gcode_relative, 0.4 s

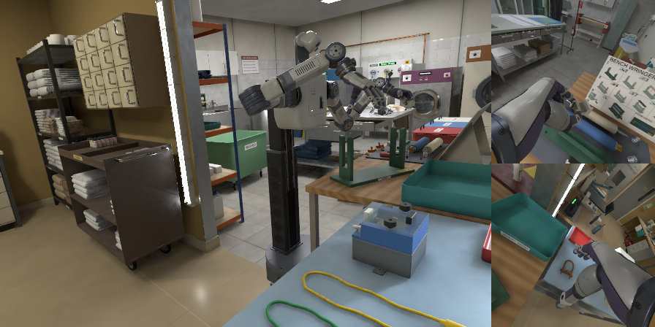R 517 -340 324, 0 0 -100, 100 0 0, 96, tips 15 -12 123, 21 106 124, 4 106 125, -13 107 122, -28 104 102. L 401 589 262, 53 -52 -67, -69 -72 1, 10, tips 15 -30 124, 16 -65 125, 6 -45 62, -10 -43 56, -22 -41 51. Base. Camera 938 -1374 444, -68 69 -26, 72 69 -8

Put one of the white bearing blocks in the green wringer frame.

T2 G91 G1 X5.8 Y-2.9 Z14.3 A0.0 B-0.5 C2.4 S0.0
T2 M100 (thumb) 1.0 -0.6 0.8
T2 M100 (little) -0.4 -1.0 0.0
